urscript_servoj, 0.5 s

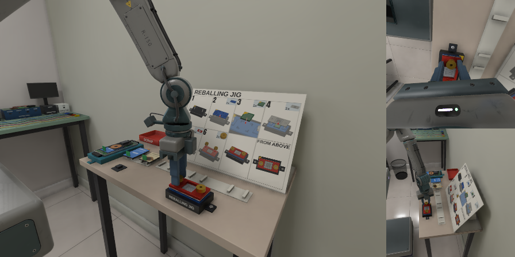R joints -4 41 -29 123 44 27 18, 450 -142 856, 0 0 -100, 98 22 0, 32. Torso joints 564. Base. Camera 104 -419 1118, 80 53 -28, 56 -83 0
servoj([-0.0767, 0.7179, -0.5065, 2.1412, 0.7702, 0.4719, 0.3207])
rq_move(180)
set_torso([0.564])
set_base([0.000, 0.000, 0.0000])

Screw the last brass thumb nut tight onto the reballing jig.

servoj([0.1413, 0.6616, -0.2424, 2.1412, 0.3972, 0.3844, -0.4731])
set_base([0.000, 0.000, -0.0002])
